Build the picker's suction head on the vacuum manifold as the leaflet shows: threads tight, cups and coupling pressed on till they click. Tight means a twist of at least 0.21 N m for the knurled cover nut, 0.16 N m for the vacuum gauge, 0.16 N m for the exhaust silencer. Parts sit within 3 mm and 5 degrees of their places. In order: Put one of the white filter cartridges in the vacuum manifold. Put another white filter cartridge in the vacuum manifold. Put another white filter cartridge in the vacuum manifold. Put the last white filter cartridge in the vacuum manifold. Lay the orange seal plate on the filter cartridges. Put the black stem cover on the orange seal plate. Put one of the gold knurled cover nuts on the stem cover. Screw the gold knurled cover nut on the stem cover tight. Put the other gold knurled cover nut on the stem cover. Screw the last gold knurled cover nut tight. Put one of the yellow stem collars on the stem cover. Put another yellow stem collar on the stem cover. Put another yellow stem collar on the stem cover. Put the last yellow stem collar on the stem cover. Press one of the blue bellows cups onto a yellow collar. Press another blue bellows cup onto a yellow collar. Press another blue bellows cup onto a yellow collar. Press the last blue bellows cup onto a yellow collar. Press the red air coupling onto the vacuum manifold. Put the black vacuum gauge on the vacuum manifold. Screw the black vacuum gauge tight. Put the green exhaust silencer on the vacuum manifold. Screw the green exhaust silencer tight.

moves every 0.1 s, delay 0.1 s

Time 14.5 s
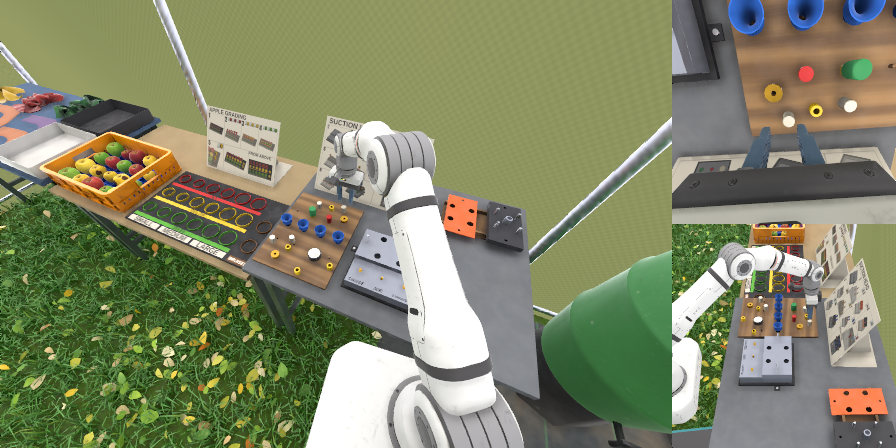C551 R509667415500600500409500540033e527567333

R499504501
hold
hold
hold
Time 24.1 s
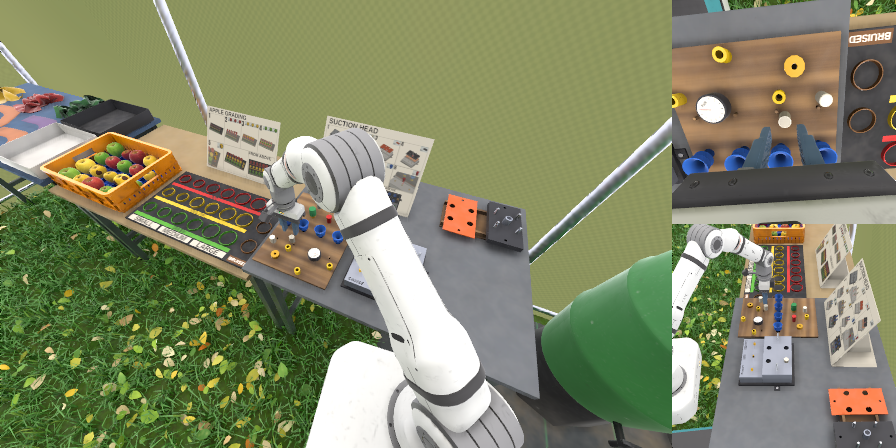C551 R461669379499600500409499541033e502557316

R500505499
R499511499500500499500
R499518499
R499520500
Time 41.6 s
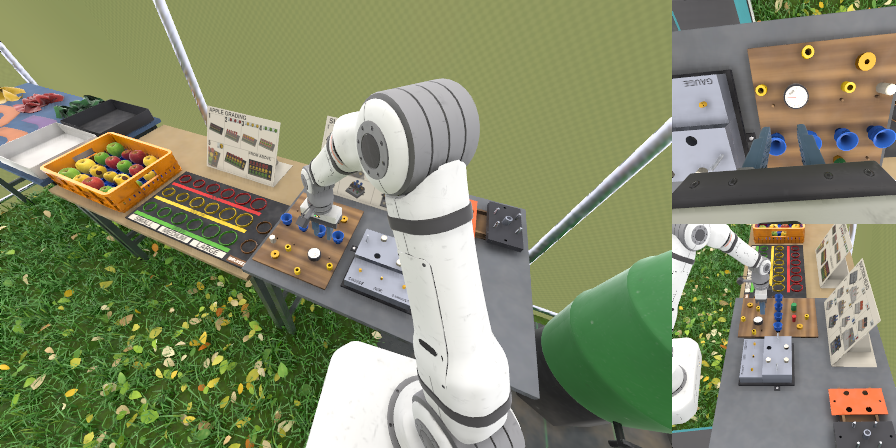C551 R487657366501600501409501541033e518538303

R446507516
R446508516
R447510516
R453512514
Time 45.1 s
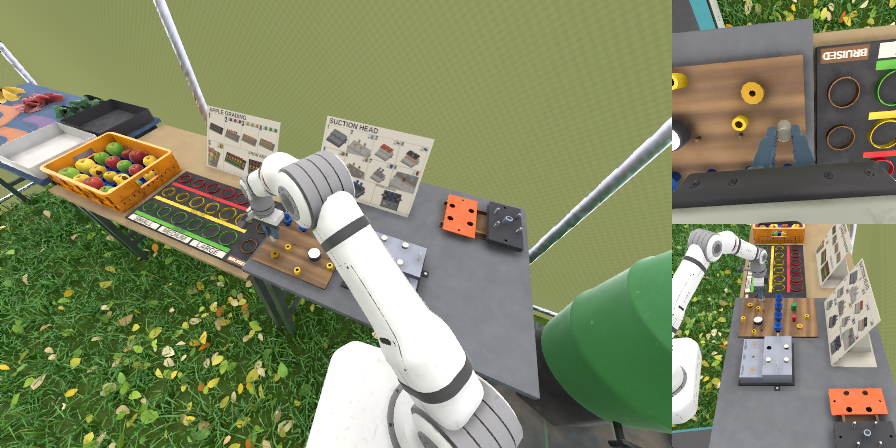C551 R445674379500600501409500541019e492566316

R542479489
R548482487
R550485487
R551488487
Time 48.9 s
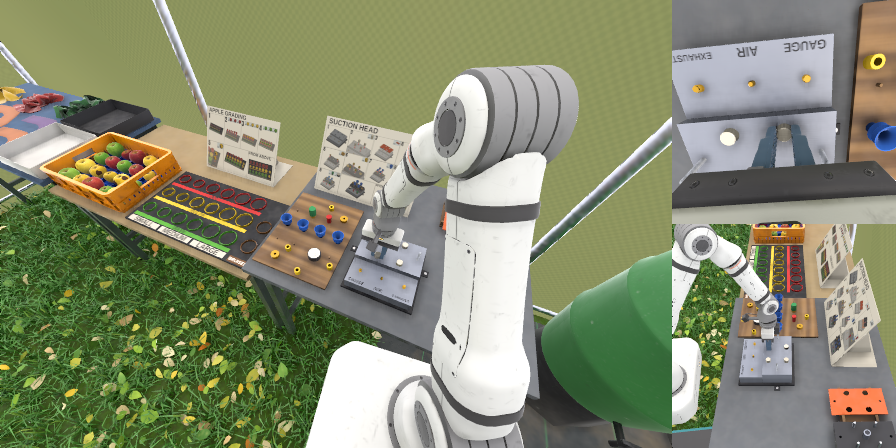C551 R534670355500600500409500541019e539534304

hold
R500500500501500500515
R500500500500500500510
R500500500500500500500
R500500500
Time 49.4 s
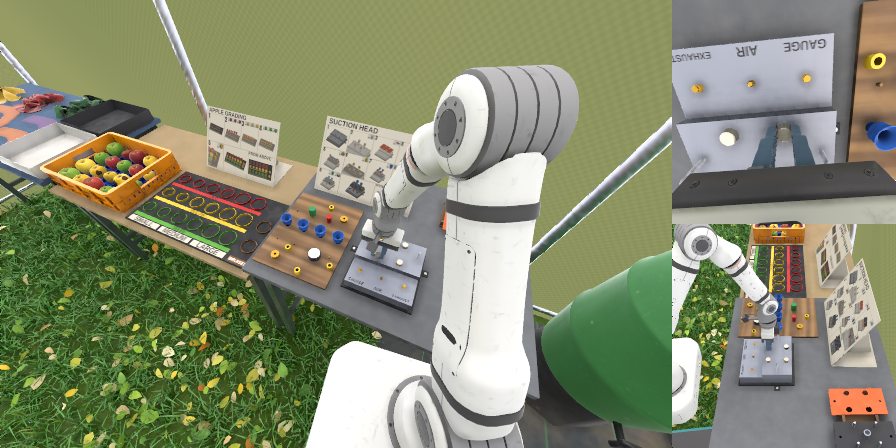C551 R534670355500600501409500541021e539534304

hold
hold
hold
hold
R500495500
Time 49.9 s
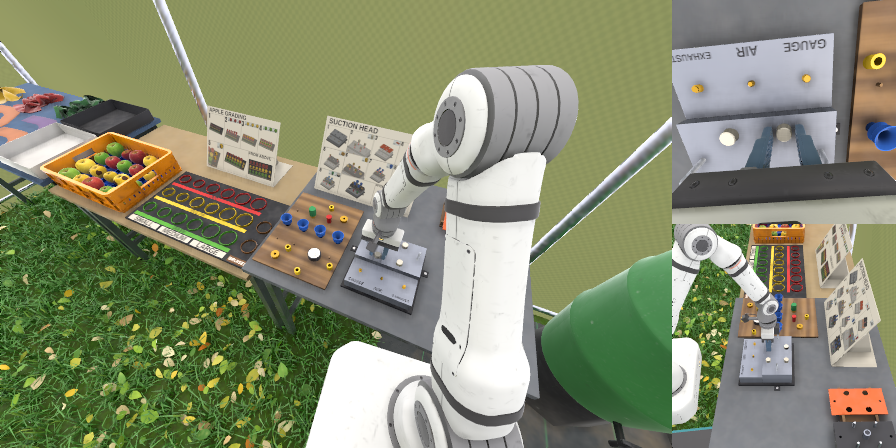C551 R534670355500600501409500541029e539534304

R501488500
R503478502
R507470504500501500540
R519466512501504499540
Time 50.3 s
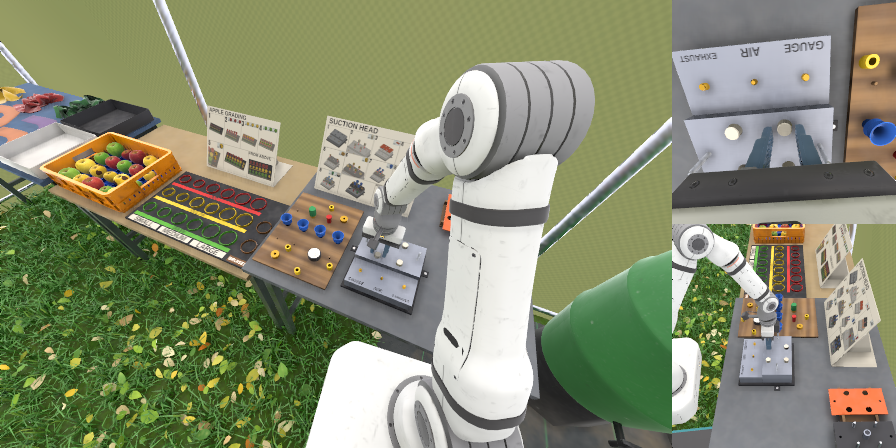C551 R534665355500600501409500541029e540531300

R531468519501507499540
R541476525501510499540
R546484527502512498540
R548492528502513497537
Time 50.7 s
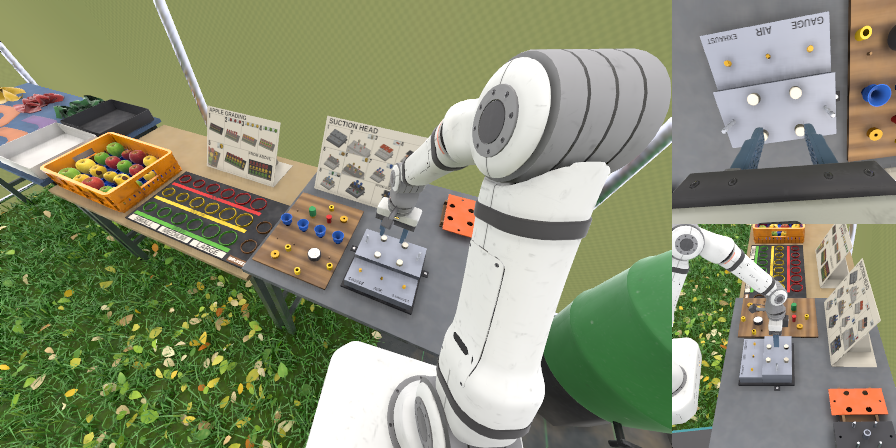C551 R545652362501600502413500549056e545528295

R548496529502514497500
R549500530502513498500
R549504530502513498500
R549507529502513497500
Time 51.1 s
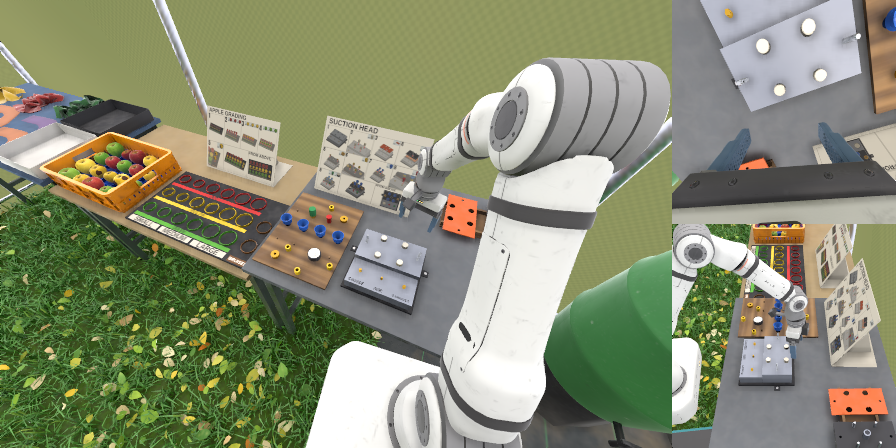C551 R566650374505600504424501565092e553532301

R548509529503513497500
R548510528503513497500
R548512528502513497500
R547515528502513497500
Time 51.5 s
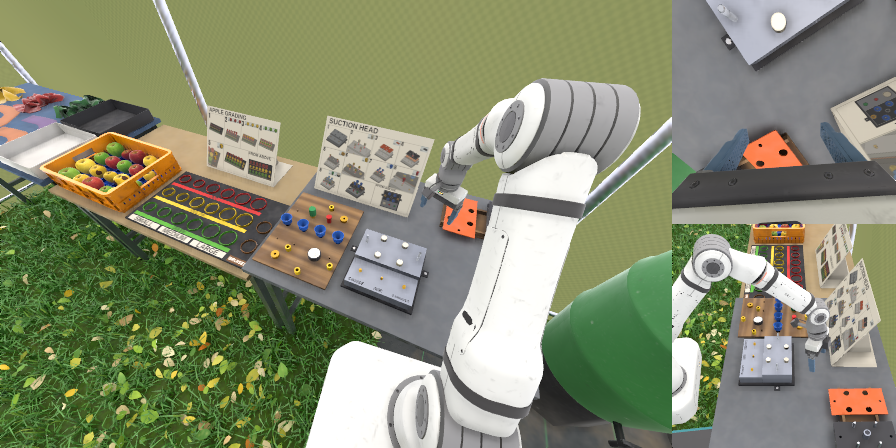C551 R586653385509599506437501578093e562540310

R546517528503513498500
R546519527503513498500
R544521526502513497500
R538523524502510498500
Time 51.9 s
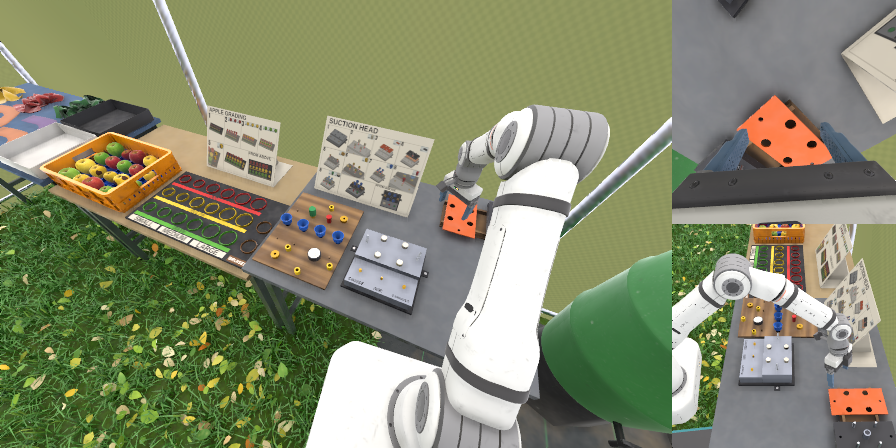C551 R606660397513599507453500588093e571552320

R532523520502507498500
R523522514502504499500
R515520510501502499500
R508515506
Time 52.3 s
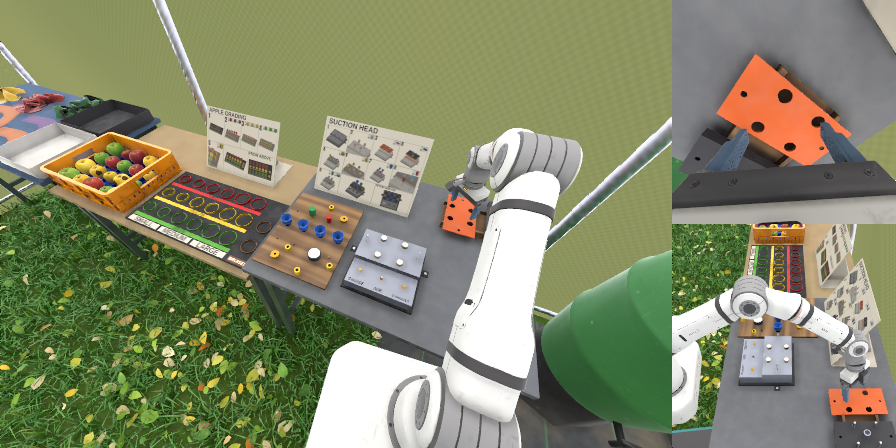C551 R620669405515599507464499593093e579565327

R503510502
R501504500
hold
R500500500
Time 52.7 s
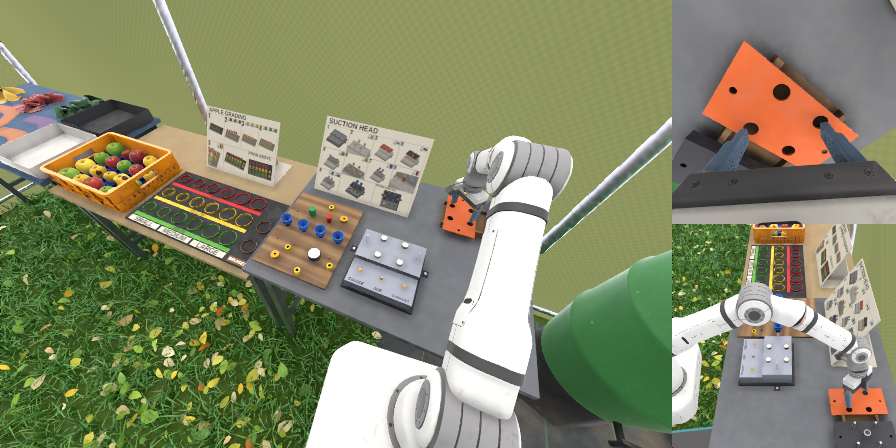C551 R622674406516598507464499593093e580569329

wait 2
R500501500
R501503501
R501505501
R501505501500499500500
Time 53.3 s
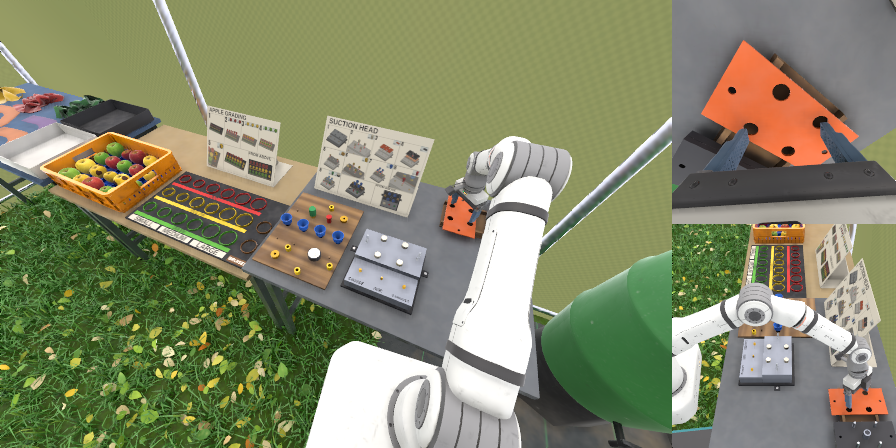C551 R622674407516598507464499593093e581570329

R501504501
R502504502
R502504502
R501504501
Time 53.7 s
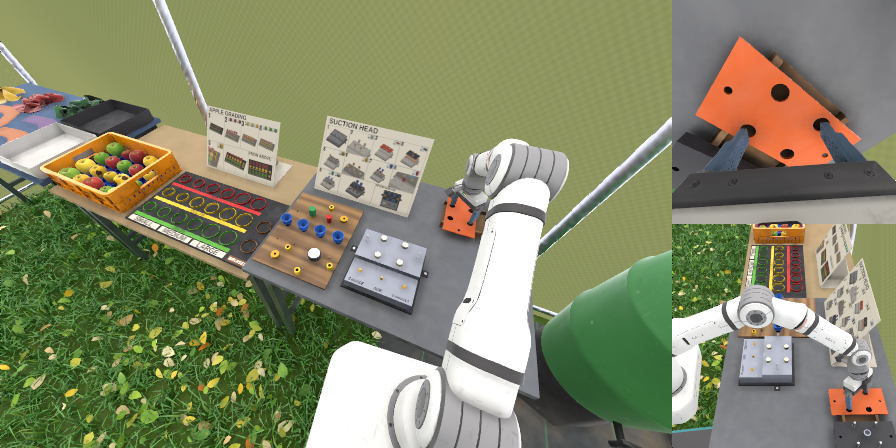C551 R623677407516598507463499593093e581571330

R500504500
R499505499
R498503499500499501500
R497502499499499502500
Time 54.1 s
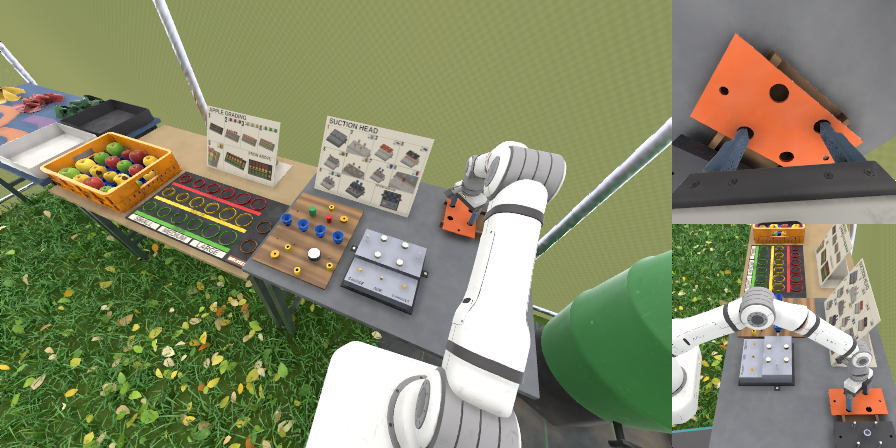C551 R623678407516598507463499593093e581573330

R498500499498500505500
R499501499497500509500
R500502500496500510500
R499502500496500510500
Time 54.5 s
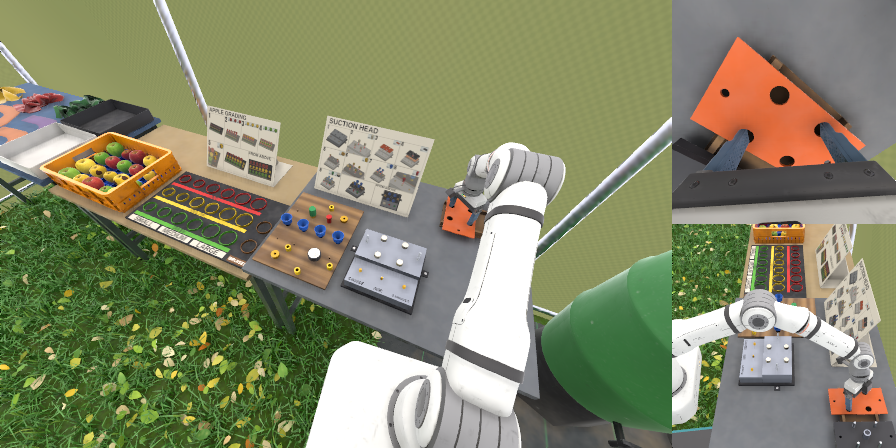C551 R622679407509599505463499593093e583575331

hold
R500500500499500502500
hold
hold
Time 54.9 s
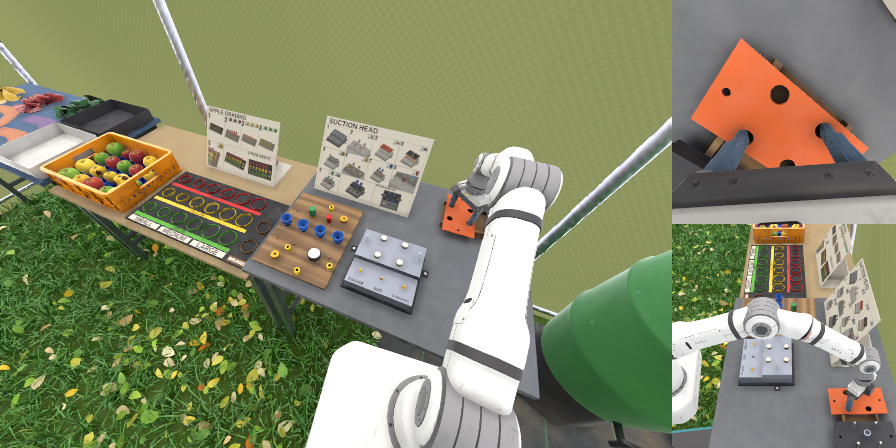C551 R622680407500600501463499593093e585579332

R500499500500500500460
R500499499500500500460
R500499500500500500460
R500500500500500500460
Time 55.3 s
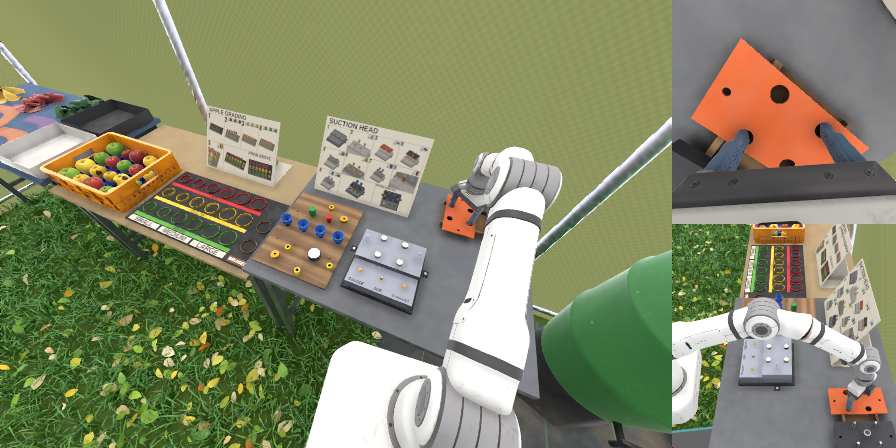C551 R622680407500600501463499593089e586579332

R500500500500500500490
R500500499500500500490
R500500499500500500490
hold
R500500500
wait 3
R500495500
R498490499
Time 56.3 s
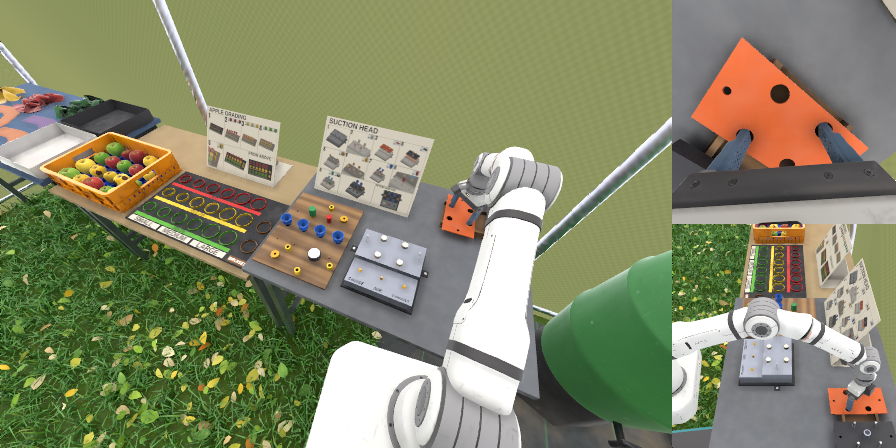C551 R622680407500600501463499593088e586579332

R490482494500498500500
R481478487500495500500
R474477483500490500500
R471480481500485500500
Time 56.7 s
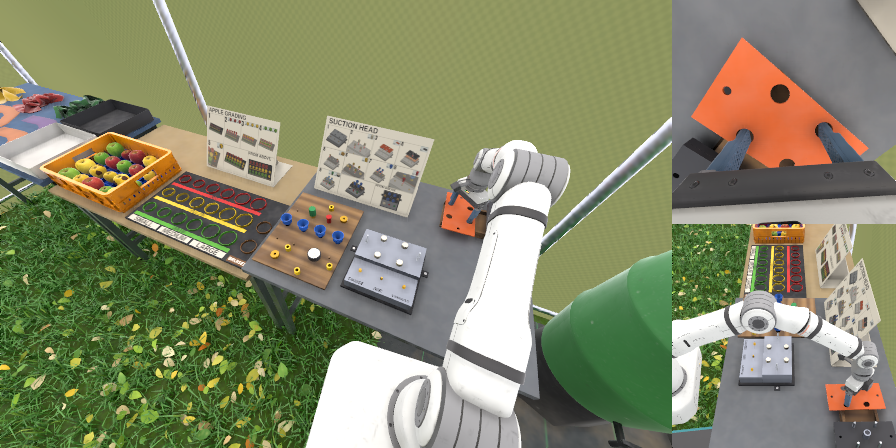C551 R618674404500600501460499592088e583572329

R470484482500482500500
R472486482500481500500
R472488482499481501500
R473489482499481501500
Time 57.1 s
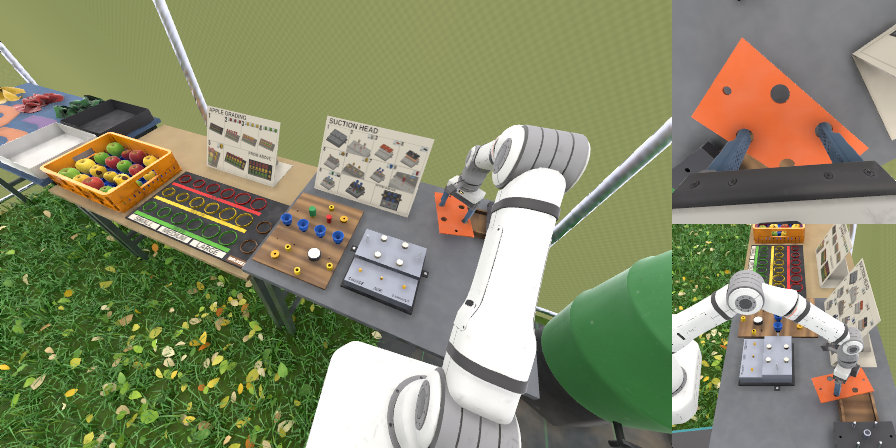C551 R606667397500600501439499579088e576559324

R472489482500481500500
R472489482500481500500
R472490481500481500500
R472491482500481500500
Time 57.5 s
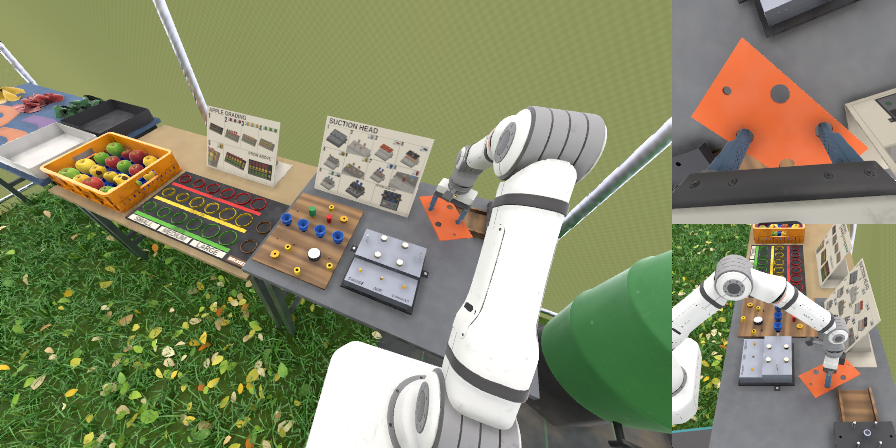C551 R594662390500600501420499560088e570550318

R472491482500481500500
R471491482499481500500
R471492482499481500500
R471493482500481500500
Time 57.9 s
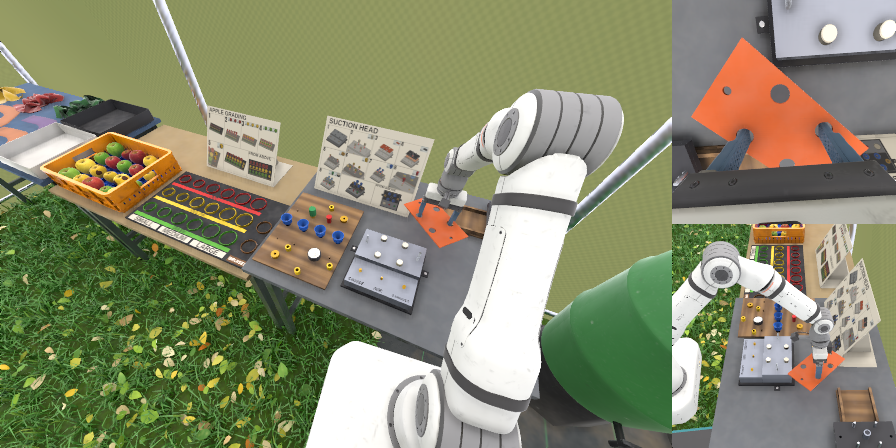C551 R583659382500600501406500535088e563542312

R472493481500481500500
R472493481500481501500
R471494482500481501500
R471495482500481500500
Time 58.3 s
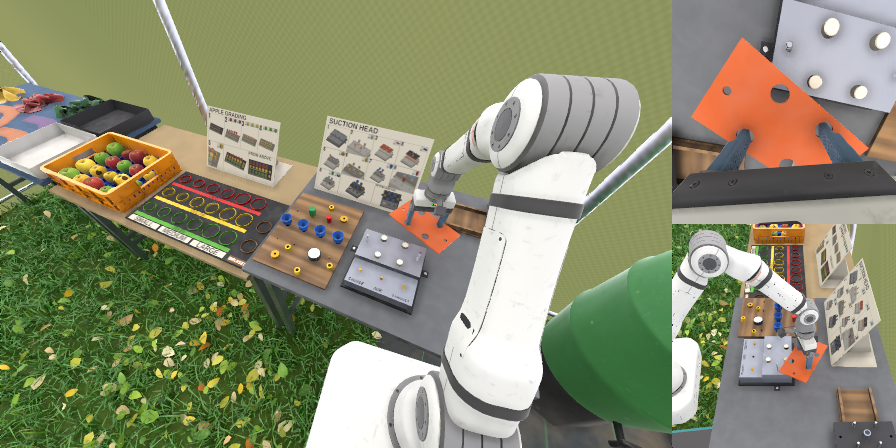C551 R571656375500600501400500508088e557536306

R471496481499481500500
R471497481499481500500
R470498480500482500500
R469500480500485500500
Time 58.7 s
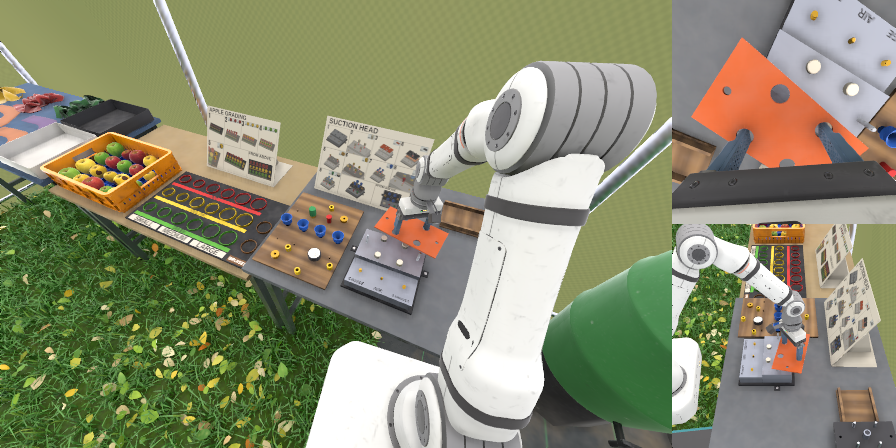C551 R558655367500600501402500481088e551532301

R473503482500490500500
R478506486500494501500
R487507492
R493507496500499500500
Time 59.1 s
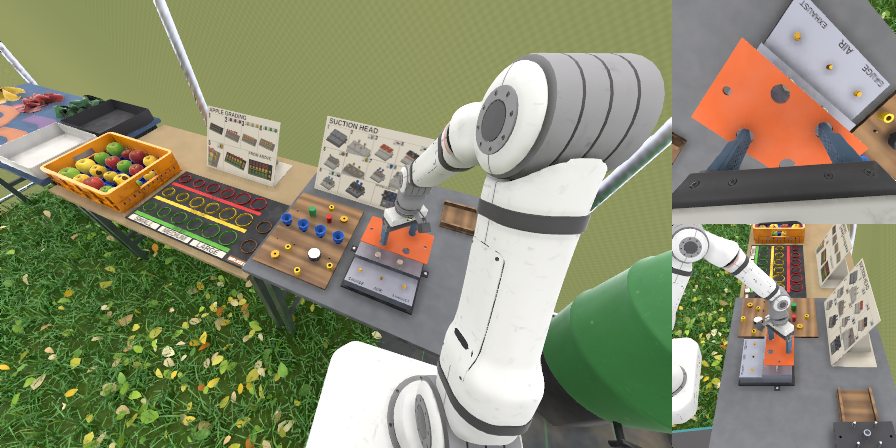C551 R547656360500600501406500465088e546529297

hold
hold
hold
hold
R500501500
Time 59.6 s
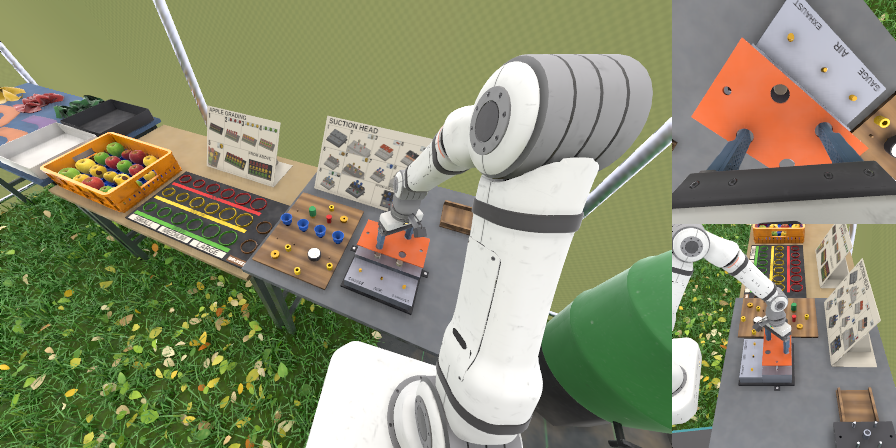C551 R545658359500600501407500464088e545530298

R501503499
R501504499
R500504499
R500504500
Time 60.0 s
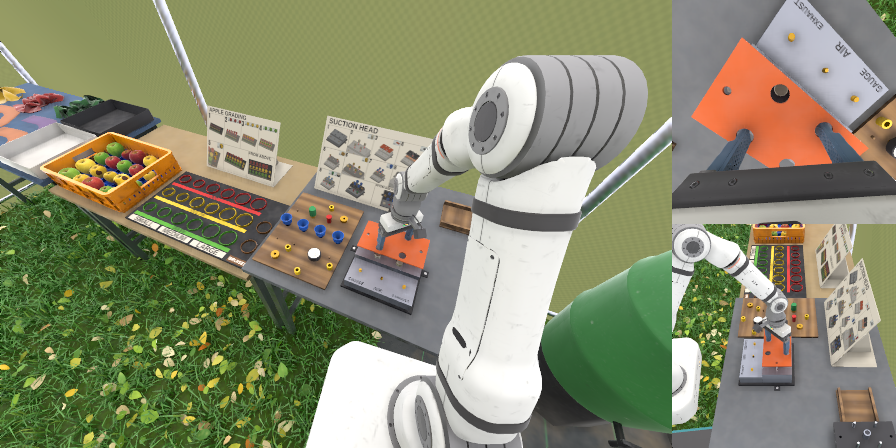C551 R545660359500600501407500464088e545530298

R500505500
R500505500
R500505500
R500505500
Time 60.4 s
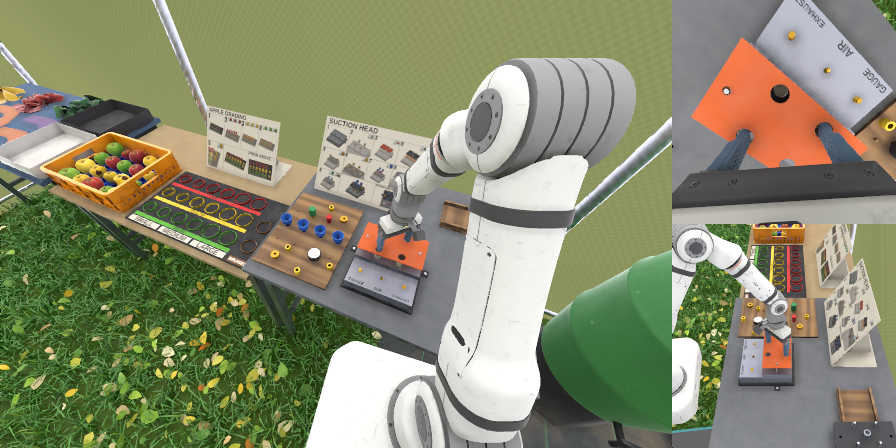C551 R545662359500600501407500464088e545531300

R500505500
R500505500
R500504500
R500504500
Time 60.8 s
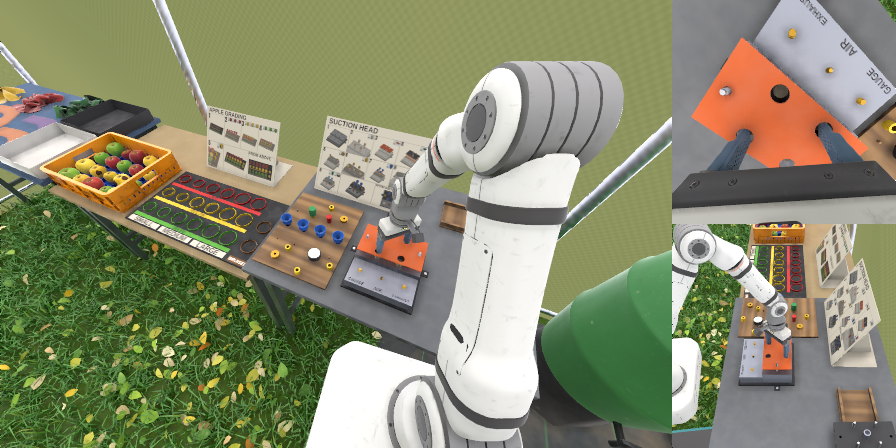C551 R545664359500600501407500464088e545532302

R500505500
R500505499
R500505499
R500505500
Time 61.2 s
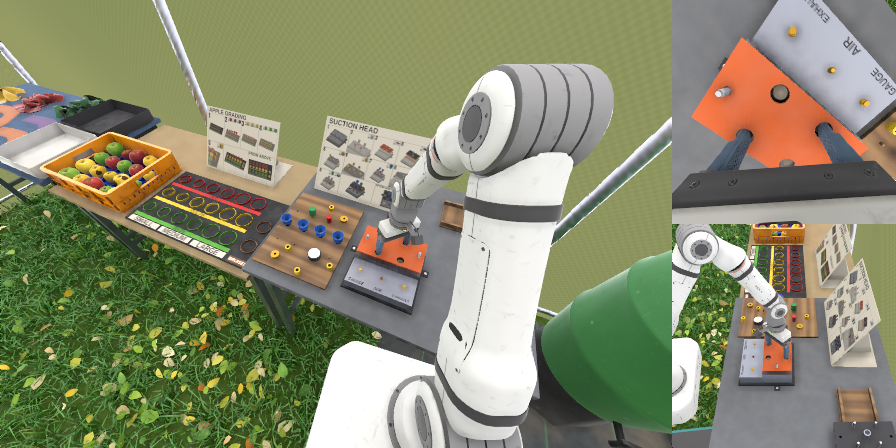C551 R545666359500600501407500464088e545533303

R500505500
hold
R500501500500500500500
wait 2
R500500500
